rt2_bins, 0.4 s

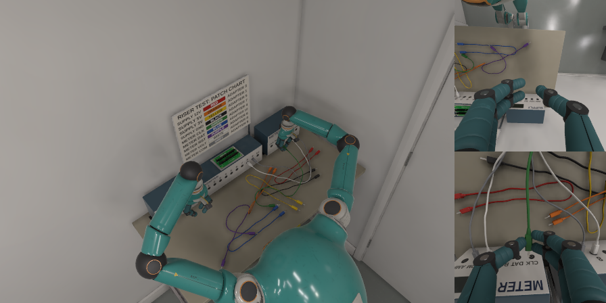R 553 -432 978, 7 1 -100, -1 100 1, 6, tips 0 -14 144, 12 9 145, -12 8 146. L 368 189 1222, 5 1 -100, -1 100 1, 16, tips 0 18 146, 12 -16 146, -12 -16 146. Base. Camera -308 472 2305, 57 -37 -74, -61 -79 -8

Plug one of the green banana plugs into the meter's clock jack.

0 156 126 89 128 135 128 255 128 128 128 128 128 128 128 128 128 128 128 128 128 128 128 222 128 128 128 128 128 128 128 128 128 128 128 128
